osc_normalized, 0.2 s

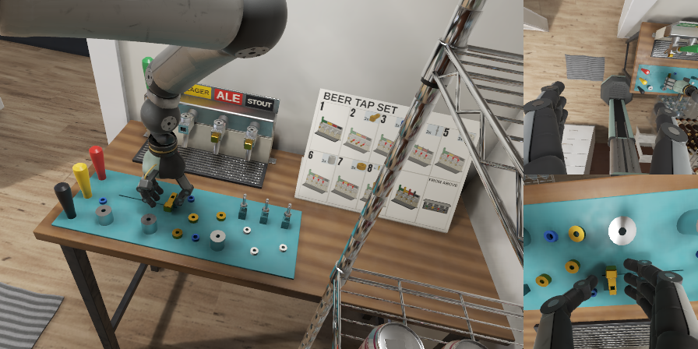R 447 -297 47, -1 0 -100, 0 100 0, 38, tips 0 -28 145, 23 27 146, 0 27 147, -23 28 146. L 536 145 543, 0 0 -100, 0 -100 0, 126, tips 0 76 145, 23 -74 147, 0 -74 147, -23 -74 147. Base. Camera -111 -552 671, 75 5 -66, 17 -98 12

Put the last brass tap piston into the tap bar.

[-0.004, 0.004, -0.020, 0.000, 0.000, 0.000, 0.40, 0.000, 0.000, 0.000, 0.000, 0.000, 0.000, 0.000, 0.000, 0.000, 0.000, 0.000, 0.000, 0.002, 0.000, -0.001, 0.000, 0.000, 0.000, -1.00, 0.000, 0.000, 0.000, 0.000, 0.000, 0.000, 0.000, 0.000, 0.000, 0.000, 0.000, 0.000, 0.000, 0.000, 0.000]
